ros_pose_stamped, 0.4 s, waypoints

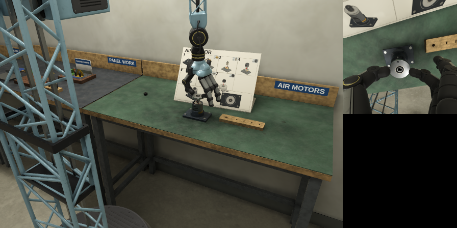R 535 -269 114, 0 -2 -100, -17 -98 2, 44, tips 0 -35 159, 30 94 176, 0 32 162, -30 95 176. Camera -506 -778 625, 75 47 -47, 53 -85 -2
pose: {position: {x: 0.5347, y: -0.2688, z: 0.1136}, orientation: {x: 0.996, y: -0.088, z: 0.003, w: 0.008}}
gripper: {position: 0.0438}
thumb: {thumb_x: 0.0000, thumb_y: -0.0350, thumb_z: 0.1587}
index: {index_x: 0.0303, index_y: 0.0939, index_z: 0.1759}
middle: {middle_x: 0.0000, middle_y: 0.0321, middle_z: 0.1615}
ring: {ring_x: -0.0303, ring_y: 0.0948, ring_z: 0.1761}

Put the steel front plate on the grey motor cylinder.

pose: {position: {x: 0.5347, y: -0.2675, z: 0.1065}, orientation: {x: 0.996, y: -0.087, z: -0.001, w: 0.015}}
gripper: {position: 0.0294}
thumb: {thumb_x: 0.0000, thumb_y: -0.0142, thumb_z: 0.1467}
index: {index_x: 0.0303, index_y: 0.0940, index_z: 0.1758}
middle: {middle_x: 0.0000, middle_y: -0.0010, middle_z: 0.1433}
ring: {ring_x: -0.0303, ring_y: 0.0956, ring_z: 0.1762}
